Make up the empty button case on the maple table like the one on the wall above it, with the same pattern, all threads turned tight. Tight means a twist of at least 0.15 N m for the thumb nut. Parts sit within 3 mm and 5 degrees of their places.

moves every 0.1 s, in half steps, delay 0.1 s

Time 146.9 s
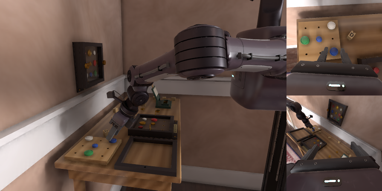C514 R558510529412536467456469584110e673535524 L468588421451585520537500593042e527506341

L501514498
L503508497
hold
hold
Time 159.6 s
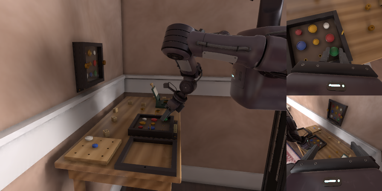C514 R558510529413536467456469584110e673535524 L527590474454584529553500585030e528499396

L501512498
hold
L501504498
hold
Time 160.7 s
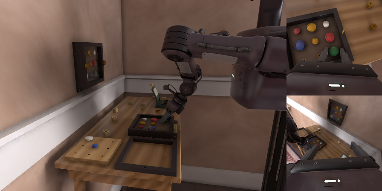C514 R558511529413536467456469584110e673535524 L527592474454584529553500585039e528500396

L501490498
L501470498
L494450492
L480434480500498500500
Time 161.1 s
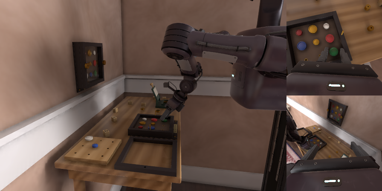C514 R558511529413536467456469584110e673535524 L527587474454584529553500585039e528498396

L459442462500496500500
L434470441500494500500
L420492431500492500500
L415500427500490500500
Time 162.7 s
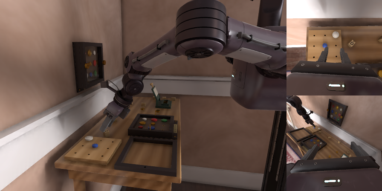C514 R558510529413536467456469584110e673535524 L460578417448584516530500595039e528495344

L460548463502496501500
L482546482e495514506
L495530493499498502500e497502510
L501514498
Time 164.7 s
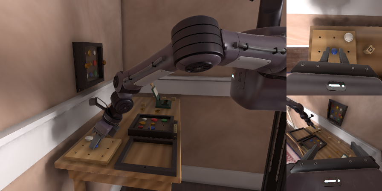C514 R558510529413536467456469584110e673535525 L453592411447584514527501596024e526502344

hold
L501498498
L501480498
L501460498
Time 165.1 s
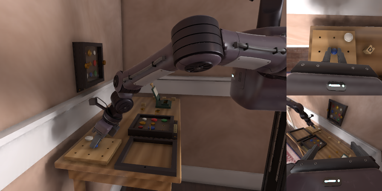C514 R558510529413536467456469584110e673535525 L453591411447584514527501596021e526502344

L507436501
L521426510501502498500
L546444529500504500500
L572472548500506500500e503470508
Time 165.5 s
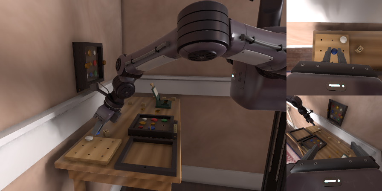C514 R558510529413536467456469584110e673535525 L456577413448584515528500596021e528496342

L585490557500508500500
L588500560500508500500
L590504558500508500500
L588502557500508500500
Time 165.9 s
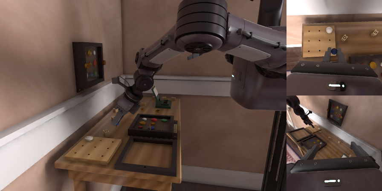C514 R558511529413536467456469584110e673535524 L474575426448584518534500594021e528492345

L588502557500508500500
L590502558500506500500e493482552
L588502560501506498500e495478559
L588502560500508500500e495484564
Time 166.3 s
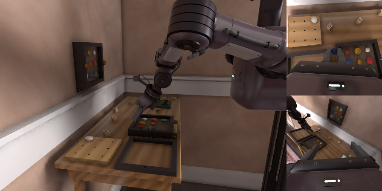C514 R558511529413536467456469584110e673535524 L494575439449584521539500592021e526491354

L588502557500508500500e497490568
L588504557500508500500e500490574
L588508557500508500500
L584516556500506500500
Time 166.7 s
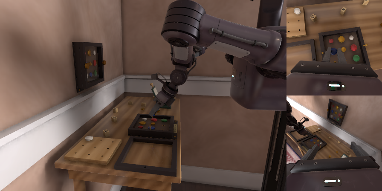C514 R558510529413536467456469584110e673535525 L513575453451584524544500590021e525489370

L563540541500506500500
L537560524
L516558509501502498500
L504542501
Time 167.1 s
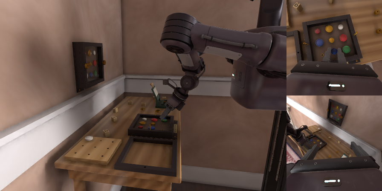C514 R558511529413536467456469584110e673535525 L524584461452584525547501588021e525493385

L501522496
L501508498
L501502498
hold
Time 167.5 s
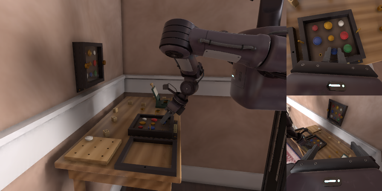C514 R558510529413536467456469584110e673535524 L524588461452584526547500588021e525497386

hold
L501504498
L501506498
L501510498
L501512498
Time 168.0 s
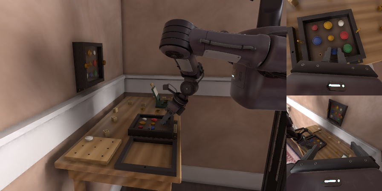C514 R558510529413536467456469584110e673535524 L524589461452584526547500588021e525497386

L500512497
L500512497
hold
hold
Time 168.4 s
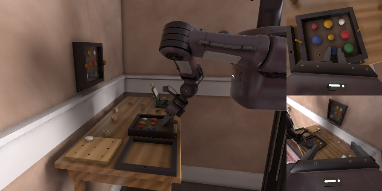C514 R558510529413536467456469584110e673535524 L524591461452584526548500588021e525499387

hold
L501502498500500500521
hold
hold
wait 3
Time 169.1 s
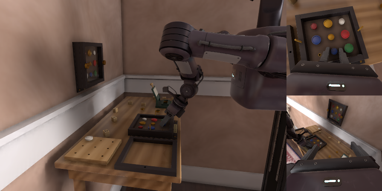C514 R558510529413536467456469584110e673535524 L524591461452584526548500588039e525499387

hold
hold
L501490498
L501472498
L494452495
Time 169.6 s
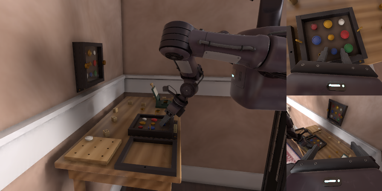C514 R558510529413536467456469584110e673535524 L524590461452584526548500588041e525498387

L482438490500498500500e505450473
L459444480
L431468470500496500500
L412490461500496500500
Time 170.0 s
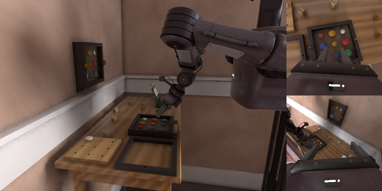C514 R558510529412536467456469584110e673535524 L518578458452584525547500589041e525491380

L405500458500496500500
L407502458500494500500
L409502459
L408500460502496501500
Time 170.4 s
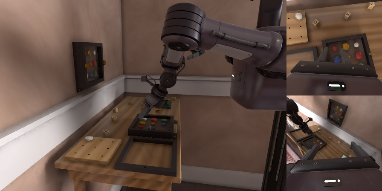C514 R557510529413536467456469584110e673535525 L497577449451584523543500590041e524491366

L406500459502494501500e504496464
L405502458e505494473
L406500459500496500500
L409500459500494500500
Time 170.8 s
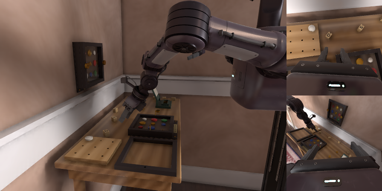C514 R558511529412536467456469584110e673535524 L476577440450584522540500592041e525492358

L409500459
L409502459500496500500
L407504458500494500500
L418518464
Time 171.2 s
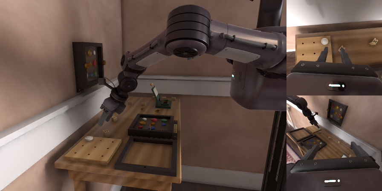C514 R558510529413536467456469584110e673535524 L455577432450584520537500593041e525495356

L437538472500496503500
L460548482
L482542490
L498528496
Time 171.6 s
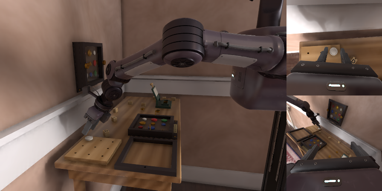C514 R557511529413536467456469584110e673535524 L443585426449584518534500594041e523501359

hold
hold
L501502498
hold
L501508498
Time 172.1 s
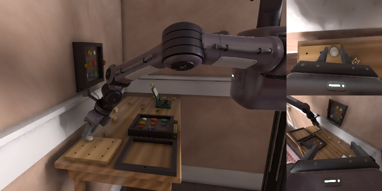C514 R558510529412536467456469584110e673535524 L443587426448584518534500594041e523503359

L501516498
L501520498
L501518498
L501512498
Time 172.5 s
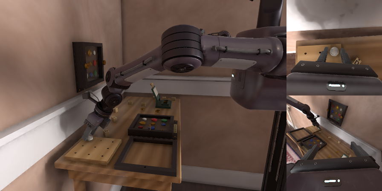C514 R558510529413536467456469584110e673535524 L443590426449584518534500594041e523504360

L501506498
hold
hold
L501502498501500498460
hold
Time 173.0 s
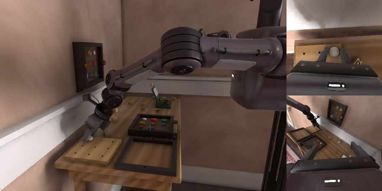C514 R558510529413536467456469584110e673535524 L443592426448584518534500594041e523505360

L501500498500500500500
hold
hold
hold
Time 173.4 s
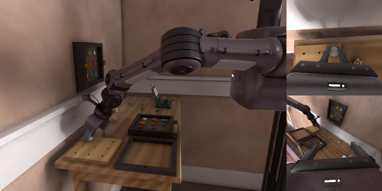C514 R558510529413536467456469584110e673535524 L443592426449584519534500594031e523505360

L501492498
L501474498e503474500
L504450498
L510428501
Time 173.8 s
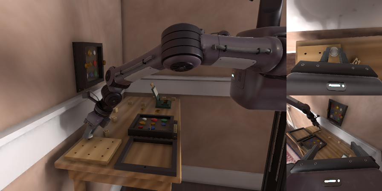C514 R558511529413536467456469584110e673535524 L443588426449584519534500594030e523503360

L532430506
L565454513
L588480520
L597494525
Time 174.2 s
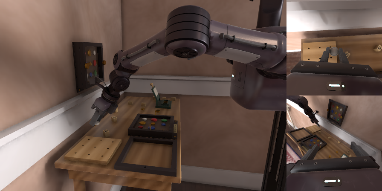C514 R558510529413536467456469584110e673535524 L453575429449584519534500594030e525495356

L598500524e505478497
L600502525
L600502525500498500500
L600504525
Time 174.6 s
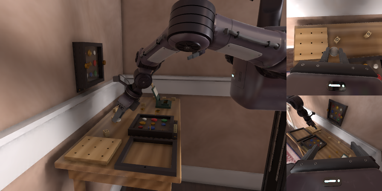C514 R558510529413536467456469584110e673535524 L474575435449584519534500594030e526492354

L598502524
L598502524e500484534
L598502524e500480543
L600502525e501482551
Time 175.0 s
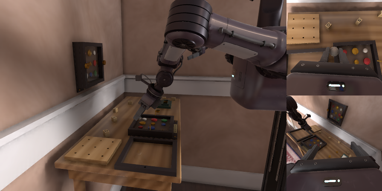C514 R558510529413536467456469584110e673535524 L496575441448584518533500594030e525490359

L598506526e506472563
L597514525e515460578
L581530519e519460579
L552554510e512488563
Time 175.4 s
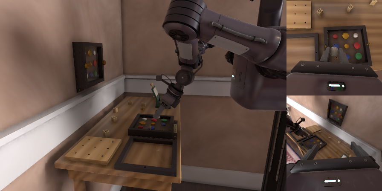C514 R558510529413536467456469584110e673535525 L517577447448584518534500594030e526485373

L526562504501498498500e502514538
L508550499
L503530497
L501514498
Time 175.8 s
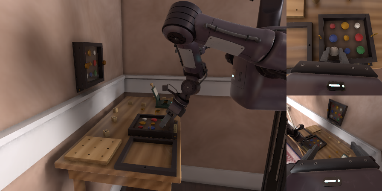C514 R557511529413536467456469584110e673535525 L522588448449584518533500595030e527487384

hold
hold
hold
L501504498
L501506498
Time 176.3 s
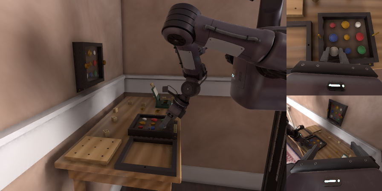C514 R558510529412536467456469584110e673535525 L522588448449584518533500595030e527488384

L503510500
L503512500
L500514500
L500514500
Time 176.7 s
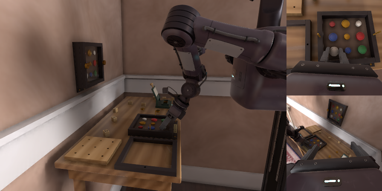C514 R558510529413536467456469584110e673535525 L522590448449584518533500595030e527489385

L501508498
L501504498
hold
hold
L501502498500500500510
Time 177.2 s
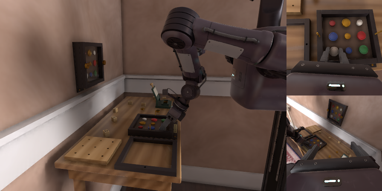C514 R558510529413536467456469584110e673535525 L522591448448584518533500595030e526490386

L501502498500500500509
hold
hold
hold
hold
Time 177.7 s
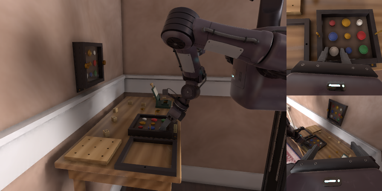C514 R558511529413536467456469584110e673535525 L522592448449584518533500594039e527490386

L500492497
L500472497
L500448497
L500426494
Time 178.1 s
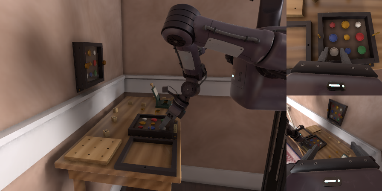C514 R558510529413536467456469584110e673535525 L522587448449584518533500595039e527488385

L493430471
L481458433498496499500e506460416
L470484409500494497500e506476395
L468498399500494497500e510488384
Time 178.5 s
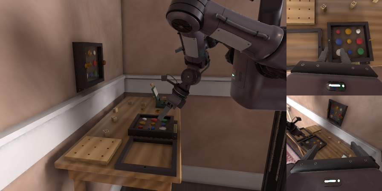C514 R558511529412536467456469584110e673535525 L519575439449584517531500595039e528480373

L468502396498494499500e516496380
L468502399498494499500e526502380
L468502399498494499500e537508379
L468502399500494497500e551514375
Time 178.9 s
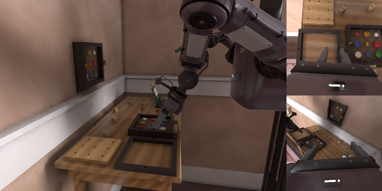C514 R558510529413536467456469584110e673535525 L512575416450585514527500596039e531480347

L468502399500494497500e561526376
L468504396498494499500e569548380
L468510399498494499500e575560391
L468518402500494497500e579566407
